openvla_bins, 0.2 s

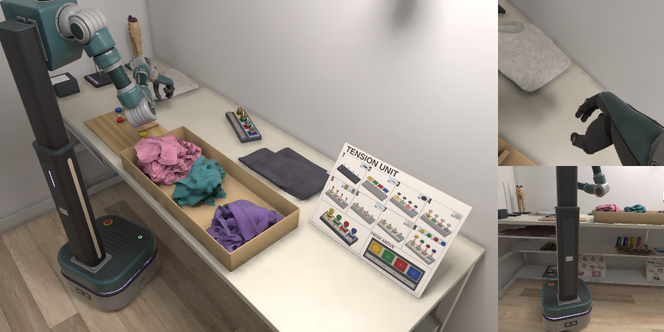R -398 -324 1970, 0 80 60, 69 -44 58, 28, tips 15 25 125, 23 68 125, 6 68 126, -10 40 66, -21 39 60. Base. Camera 1827, 0 -80 -60

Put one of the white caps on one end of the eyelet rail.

93 125 142 128 118 120 75 128 128 128 128 128 128 128 128 128 128 128 128 128 128 128 128 128 128
